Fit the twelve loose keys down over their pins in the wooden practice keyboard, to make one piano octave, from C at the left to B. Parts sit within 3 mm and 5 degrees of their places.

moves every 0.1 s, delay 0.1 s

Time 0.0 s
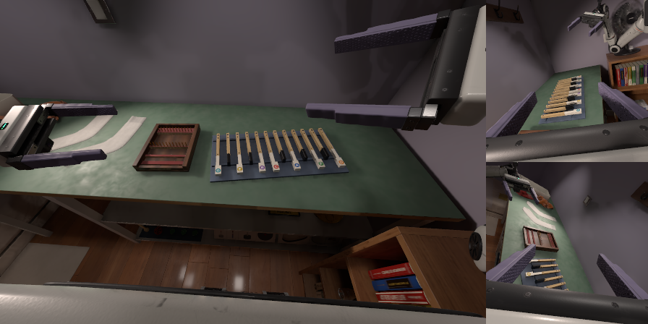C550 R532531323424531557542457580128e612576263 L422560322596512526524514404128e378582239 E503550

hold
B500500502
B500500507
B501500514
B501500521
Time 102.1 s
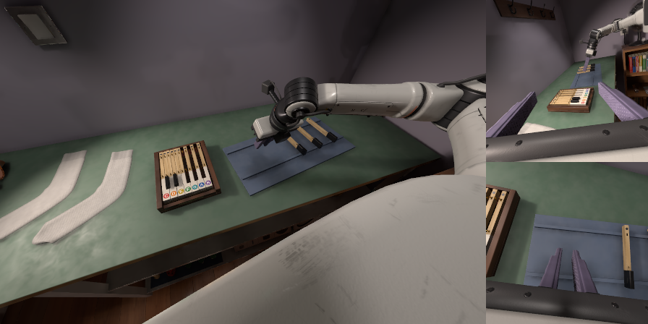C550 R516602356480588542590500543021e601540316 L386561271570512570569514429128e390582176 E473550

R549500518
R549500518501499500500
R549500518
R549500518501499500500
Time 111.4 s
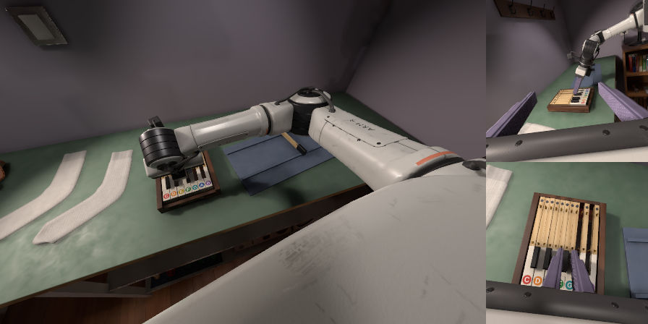C550 R450610332481587546593500537016e533550327 L386561271570512570569514429128e390583176 E473550

R538488514
R546497518
R548501519500499499500e554494504
R548501518500499499500
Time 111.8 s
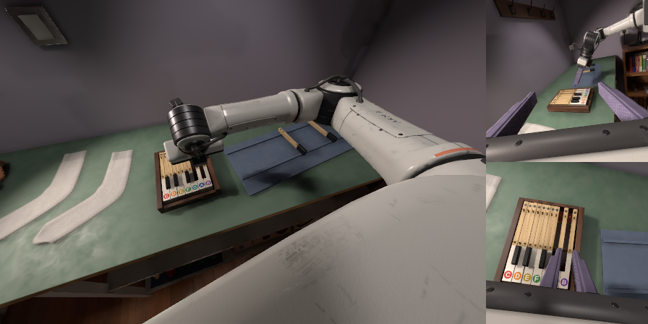C550 R465603338480586546592501538021e549547331 L386561271570512570569514429128e390583176 E473550

R548500518
R549500519500499500500
R549500519
R548500518500499499500
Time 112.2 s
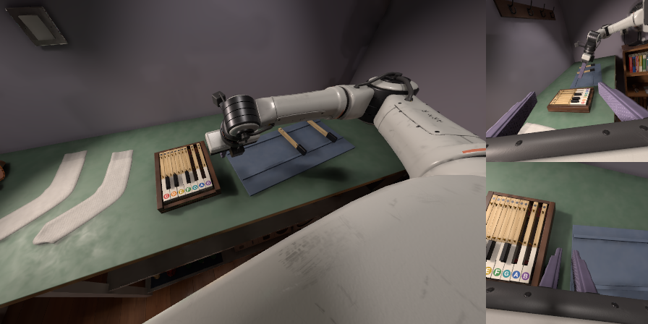C550 R487603346480586546592500540021e575545329 L386562271570512570569514429128e390583176 E473550

R548499518
R548499519
R549500519499499500500
R548500518
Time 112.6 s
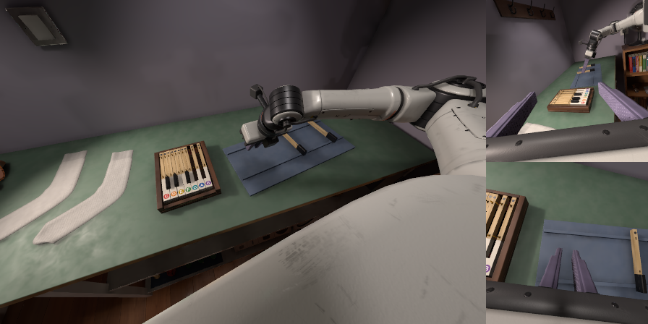C550 R508603355480586546591500541021e597543319 L386562271570512570569514429128e390583176 E473550

R548500518
R548500519500499500500
R549500519
R549499518
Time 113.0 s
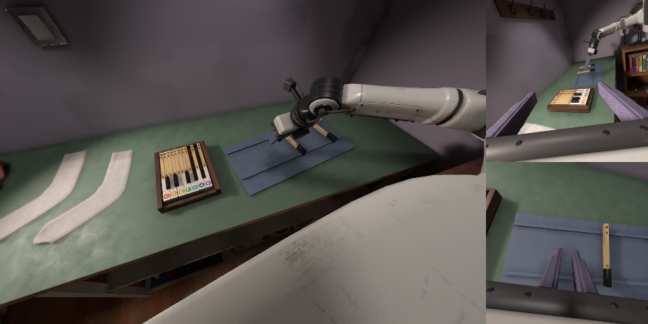C550 R530603363478587545590500543021e614539305 L386562271570512570569514429128e390583176 E473550

R548499518501499499500
R548500518
R549500519500499500500
R549500519
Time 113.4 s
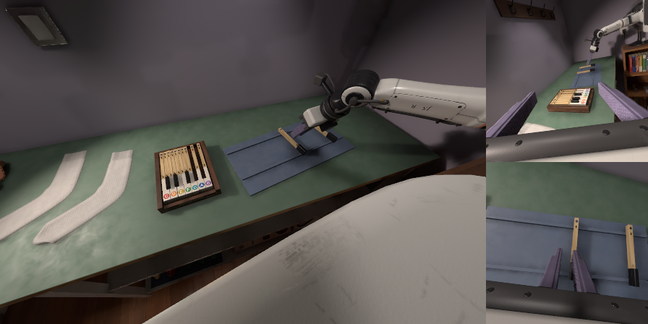C550 R551603372478587545590500544021e623536292 L386562271570512570569514429128e390583176 E473550

R548500518500499500500e508498486
R548499518e506500489
R548499518e503500494
R547500518500499499500e502500497
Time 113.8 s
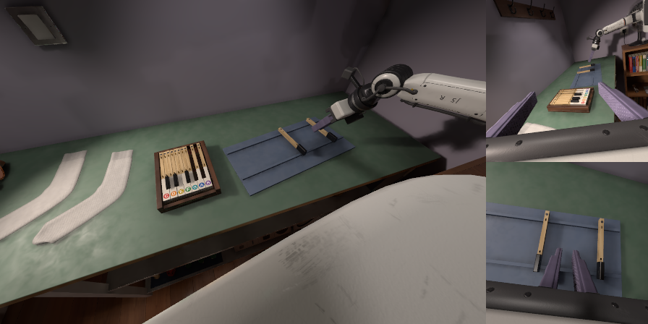C550 R573602380477587544589501545021e626534286 L386561271570512570569514429128e390583176 E473550

R545502517e500502501
R534505513
R518510507
R506510503
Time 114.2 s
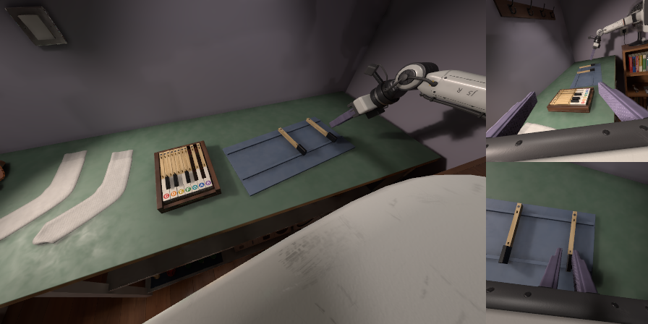C550 R592603388477587544589501546021e626535286 L386561271570512570569514429128e390583176 E473550

hold
R500502499500500500500
hold
R500500500
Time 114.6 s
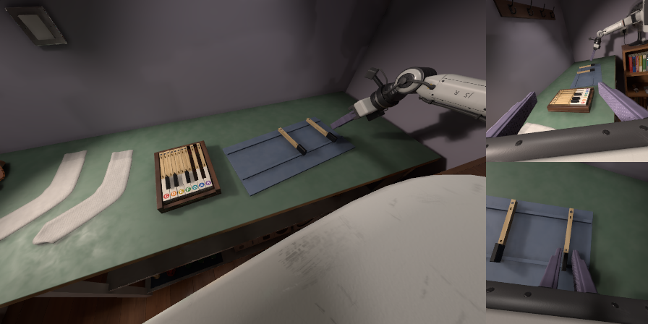C550 R593606388477587544589500546021e626535286 L386561271570512570569514429128e390583176 E473550

R500503501
R500509500
R500514500
R500517500
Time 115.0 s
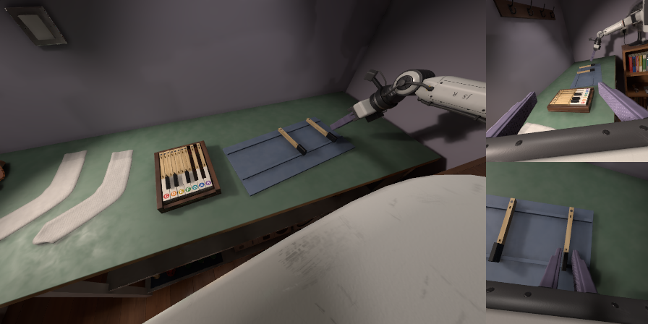C550 R593608388477587544589500546021e626535287 L386561271570512570569514429128e390583176 E473550

R500517499
R500514500
R500510500
R500506500
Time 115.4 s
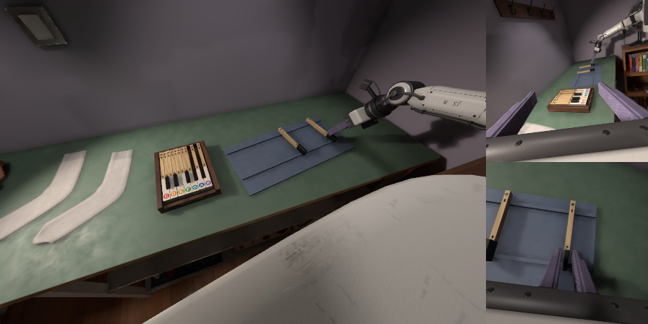C550 R593615388477587544589500546021e625536288 L386561271570512570569514429128e390583176 E473550

R500502500
hold
R500500500500500500479
hold
hold
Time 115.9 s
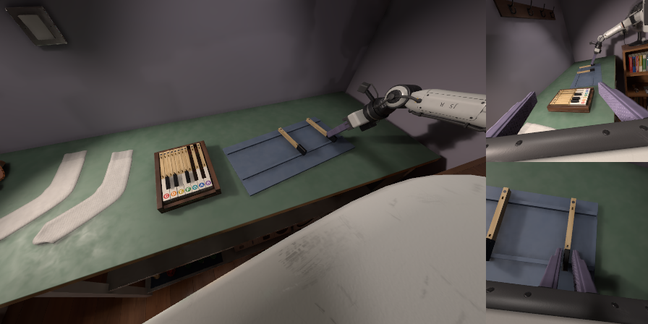C550 R593617388477587544589500546021e625536288 L386561271570512570569514429128e390583176 E473550

hold
hold
hold
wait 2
R500493500
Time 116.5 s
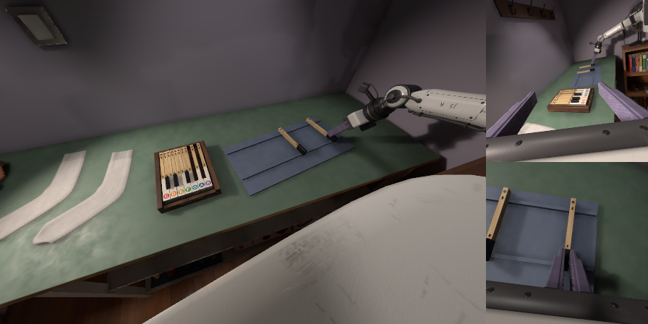C550 R593617388477587544589500546010e625536289 L386561271570512570569514429128e390583176 E473550

R500485500
R499474499
R495466498
R481470493
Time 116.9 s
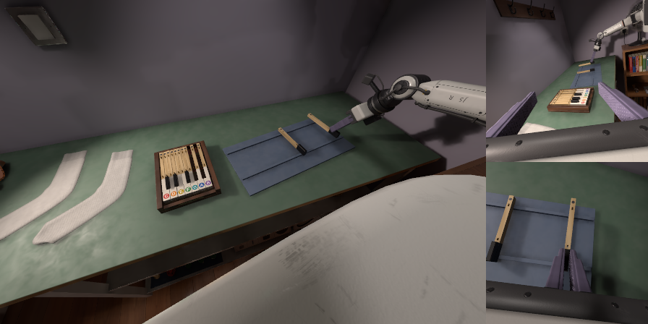C550 R593608388477587544589500546010e626535287 L386561271570512570569514429128e390583176 E473550

R464481487
R455492484500501500500
R453498482
R451500481
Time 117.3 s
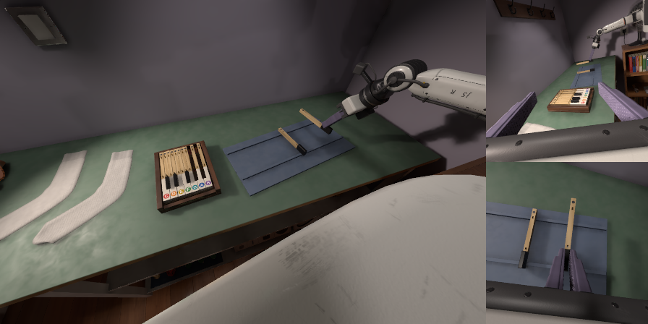C550 R577601382478587544589500545010e626534285 L386561271570512570569514429128e390583176 E473550

R451500481500501501500
R451500482
R451500482
R451500482
